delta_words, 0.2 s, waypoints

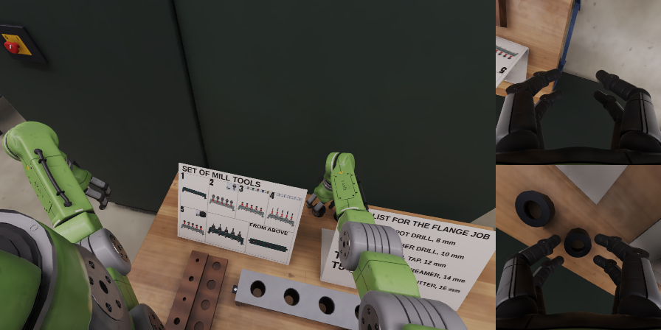R 284 832 451, 0 100 -1, -89 0 -46, 48, tips 19 -33 146, 18 31 146, -18 32 146, -18 -32 146. L -462 626 354, 0 100 -1, -100 0 -8, 50, tips 18 33 147, 18 -33 146, -18 -33 147, -18 33 147. Base. Camera 882, 0 79 62, 100 0 0

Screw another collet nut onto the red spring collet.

R right 1 down 23 away 1 tipaway 0 open 1t500501501i500500501m500499500r500501500 L right 0 open 1i500499500m500500500r500500500 B500500500
